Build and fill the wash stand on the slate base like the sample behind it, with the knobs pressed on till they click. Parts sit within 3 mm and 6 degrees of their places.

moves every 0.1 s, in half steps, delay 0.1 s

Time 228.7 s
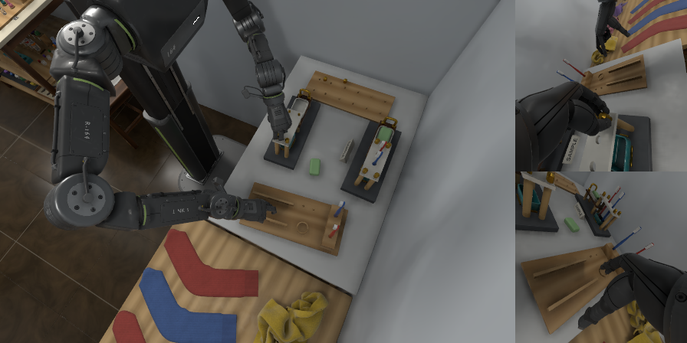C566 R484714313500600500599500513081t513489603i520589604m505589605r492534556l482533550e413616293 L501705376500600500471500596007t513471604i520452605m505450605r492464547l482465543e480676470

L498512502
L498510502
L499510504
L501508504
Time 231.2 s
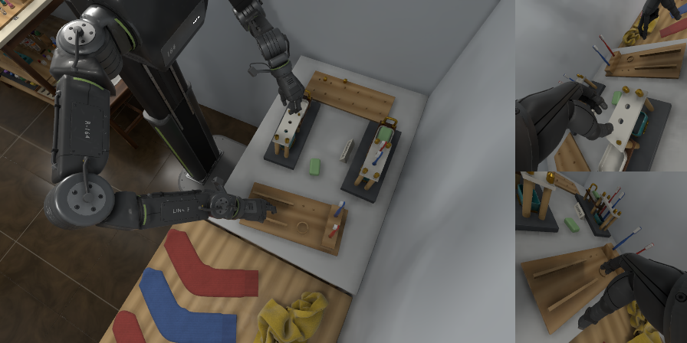C566 R484714313500600500599500513081t513489603i520589604m505589605r492534556l482533550e413616293 L513693396500600499437500577025t512479604i520442605m505442605r492466554l482467549e480674482

L551516585502450500500r500501501
L548518583500450500500
L548520583500450498500
L546522582502450498500
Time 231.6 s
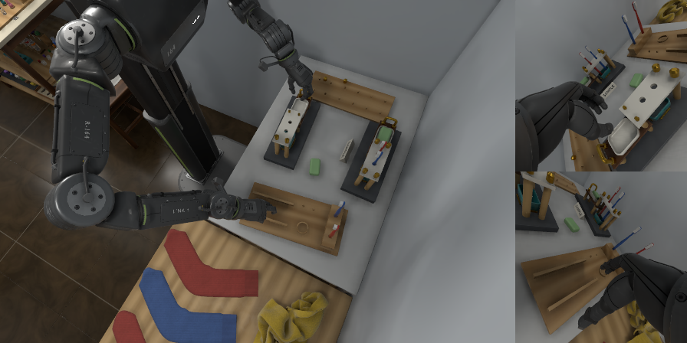C566 R484714313500600500599500513081t513489603i520589604m505589605r492534556l482533550e413616293 L521695409499600499417500556025t512479604i520442605m505442605r492466555l482467550e475672490

L546526582502450500500
L546528580502450500500
L546530582502450500500
L548532581502450500500
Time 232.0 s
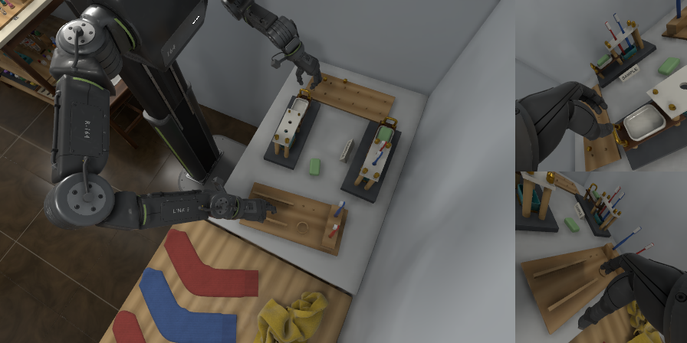C566 R484714313500600500599500513081t513489603i520589604m505589605r492534556l482533550e413616293 L529699423500600499405500530025t512479604i520442605m505442605r492467556l482467550e470672494

L548536583500450500500
L548540583500450500500e486502502
L549544585502450500500
L551548589502450500500
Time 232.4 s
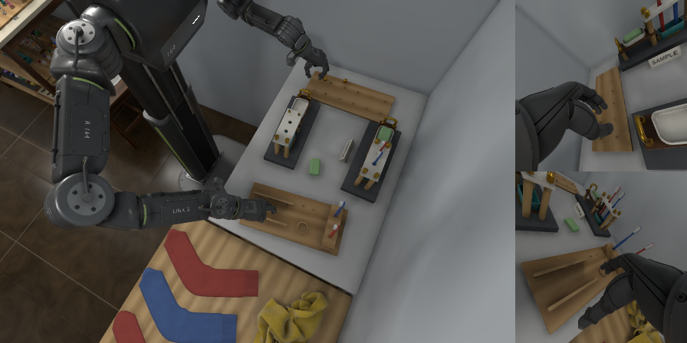C566 R484714313500600500599500513081t513489603i520589604m505589605r492534556l482533550e413616293 L538705436499600499400499501025t512479604i520442605m505442605r492467556l482467550e466672495

L554556592502450500500
L554564594502450498500
L549576589502454498500
L543582578500458500500
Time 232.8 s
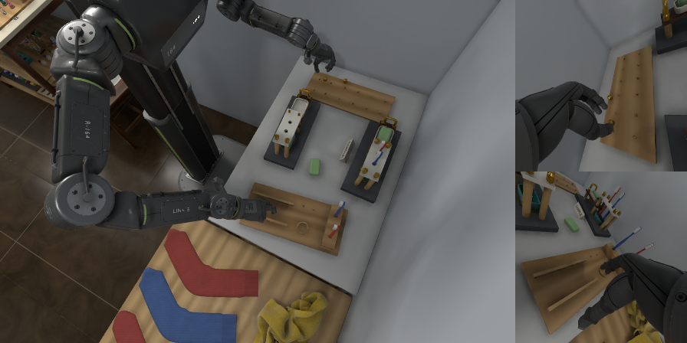C566 R484714313500600500599500513081t513489603i520589604m505589605r492534556l482533550e413616293 L547714451500600500404500473025t512479604i520442605m505442605r492467556l482467550e465673494

L529576554500468500500
L517564532500478500500
L506546513502488500500
L501528506e507502493
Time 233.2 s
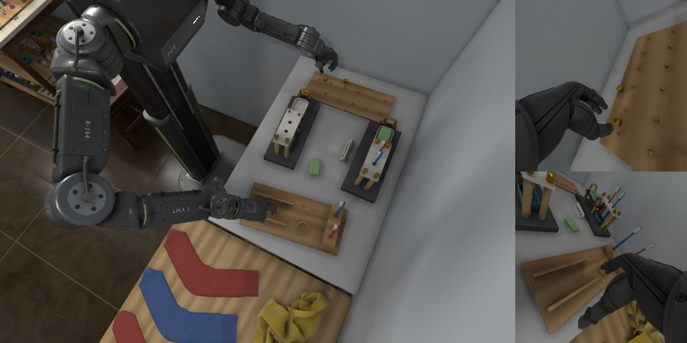C566 R484714313500600500599500513081t513489603i520589604m505589605r492534556l482533550e413616293 L552727460499600499410499456025t512479604i520442605m505442605r492467556l482467550e466674489

hold
L498506502
hold
hold
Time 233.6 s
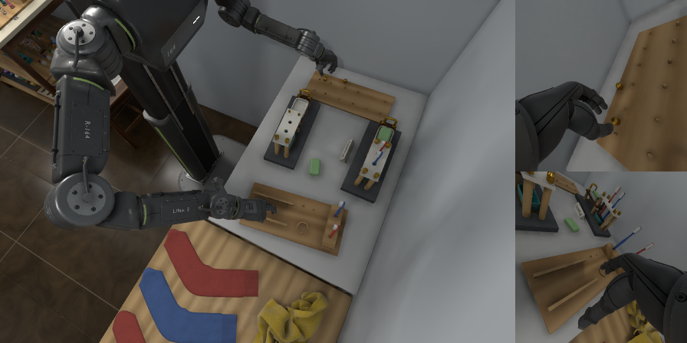C566 R484714313500600500599500513081t513489603i520589604m505589605r492534556l482533550e413616293 L553729460500600500411500455025t512479604i520442605m505442605r492467556l482467550e466675489

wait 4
L498500500
hold
hold
L500506500
L500516500500500498500
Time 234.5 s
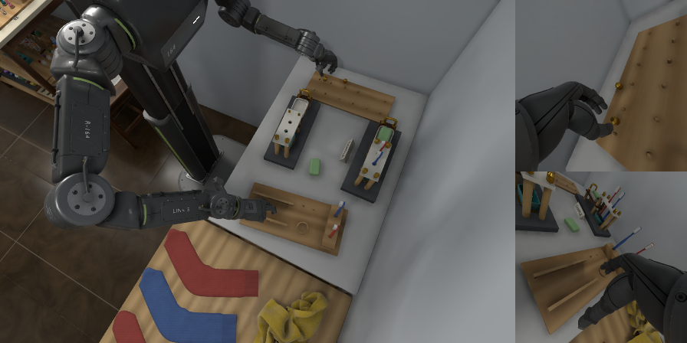C566 R484714313500600500599500513081t513489603i520589604m505589605r492534556l482533550e413616293 L552730460500600500411500455025t512479604i520442605m505442605r492467556l482467550e467675488

L500530500
L500536500
L498538500
L498530500
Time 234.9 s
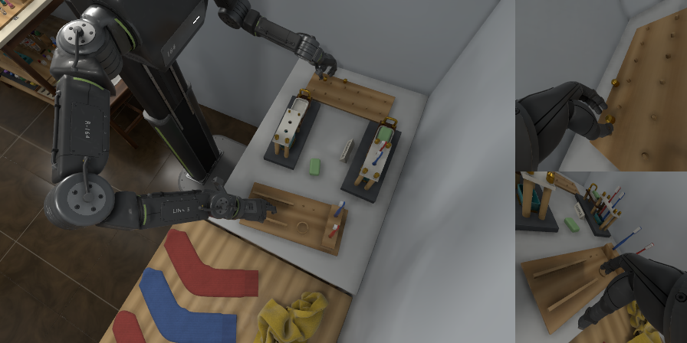C566 R484714313500600500599500513081t513489603i520589604m505589605r492534556l482533550e413616293 L553735460500600500411500455025t512479604i520442605m505442605r492467556l482467550e467675487

L498520500
hold
hold
Lt500498500i500503500m500503500
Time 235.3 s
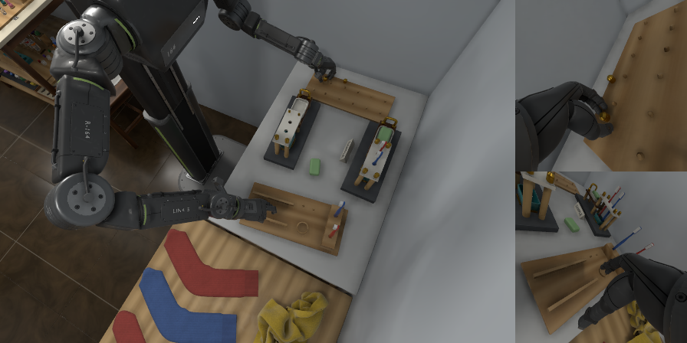C566 R484714313500600500599500513081t513489603i520589604m505589605r492534556l482533550e413616293 L553738460500600500411500455025t512479604i520442605m505442605r492467556l482467550e467676486

Lt500496500i500505500m500505500
Lt500496500i500505500m500505500
Lt500496500i500505500m500505500
Lt500497500i500505500m500505500
Lt500497500i500505500m500505500
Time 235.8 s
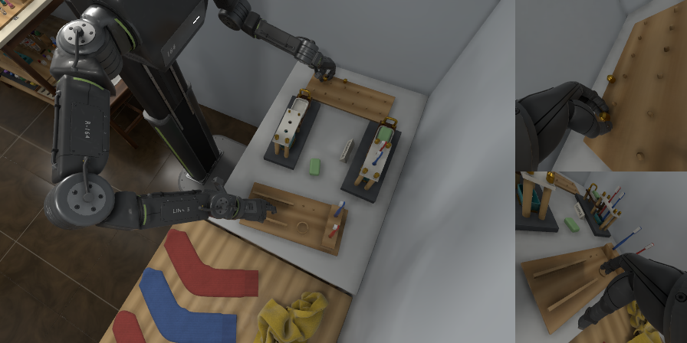C566 R484714313500600500599500513081t513489603i520589604m505589605r492534556l482533550e413616293 L553738460500600500411500455015t513475604i520447605m505447605r492467556l482467550e467676486

Lt500496500i500505500m500505500
Lt500501500i500505500m500500499
Lt500499500m500501499
Lt500494498i499502499m500503498
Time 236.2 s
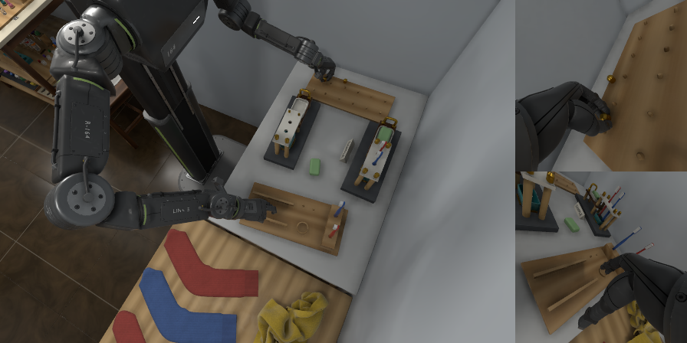C566 R484714313500600500599500513081t513489603i520589604m505589605r492534556l482533550e413616293 L553738460500600500411500455010t513474605i521453606m505451606r492467556l482467550e467676486

Lt501488496i499503498m500506498r500500498l501500498
Lt501491498i499501499m500504499
Lt501492498i499503499m500504499r500500497
Lt501492498i499504498m500505498l500500498
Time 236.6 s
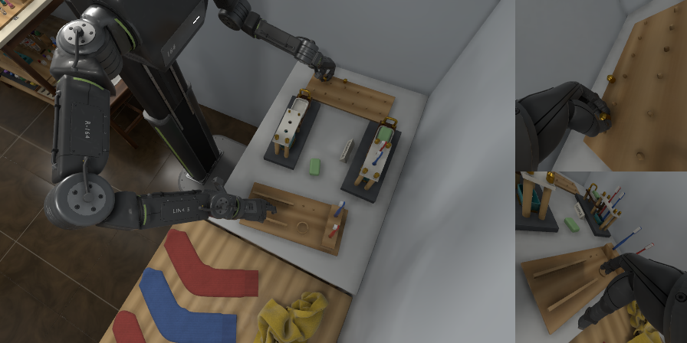C566 R484714313500600500599500513081t513489603i520589604m505589605r492534556l482533550e413616293 L553738460500600500411500455008t513472604i520453605m505451605r492467554l482467548e467676486

Lr500500498
Lr500500498l500500498
Lt501491498m499506498r500500498l500500498
Lr500500498
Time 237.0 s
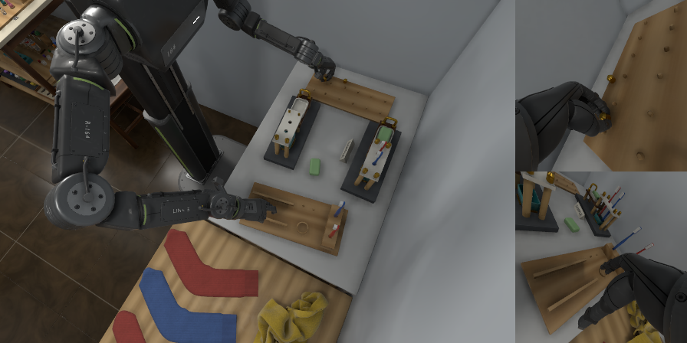C566 R484714313500600500599500513081t513489603i520589604m505589605r492534556l482533550e413616293 L553738460500600500411500455008t513472604i520453605m506451605r492467551l482467546e467676486

Lt501490497r500500498l500499498
L500494502m500505497r500499498
L500484502i499505499
L498462498500502500500m500506497l500499499
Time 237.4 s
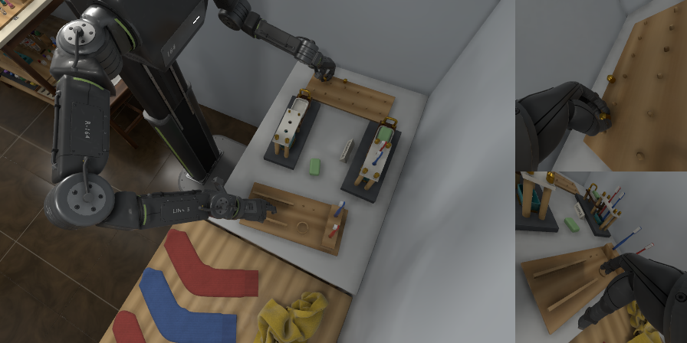C566 R484714313500600500599500513081t513489603i520589604m505589605r492534556l482533550e413616293 L553738460500600500411500455007t513472604i520453605m505452605r492466549l482466544e467676486

L492438491500506500500r499499499
L484416474498514500500t501490497i498505498
L474404452500520500500t502489496e494492523
L462400431500528500500i498506498r500499499
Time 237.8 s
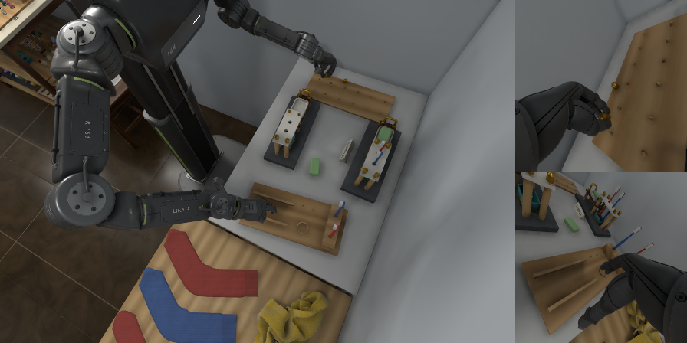C566 R484714313500600500599500513081t513489603i520589604m505589605r492534556l482533550e413616293 L552729458501600500410500457007t513472604i520453605m505452605r492465548l482465543e466675488

L455404414500534500500
L449412403498540500500t501489497r500499499e496504488
L446420395498544500500e460526432
L444428394498546500500e432536382
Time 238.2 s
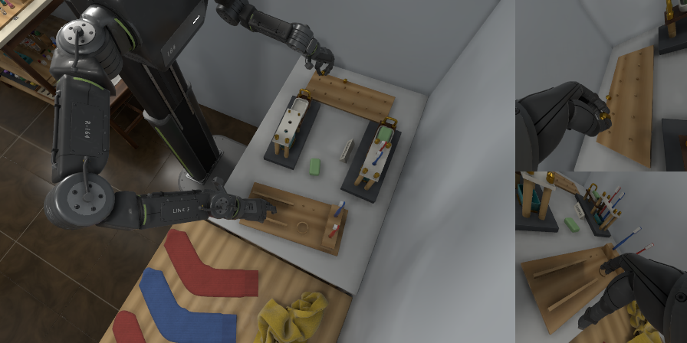C566 R484714313500600500599500513081t513489603i520589604m505589605r492534556l482533550e413616293 L545713445501600500403501474007t513472604i520453606m505452605r492464547l482465543e465674490

L444436394500548500500e417534354
L442442392500548500500e426520358
L443450392500548500500e438506372
L443460390500548500500e452498396
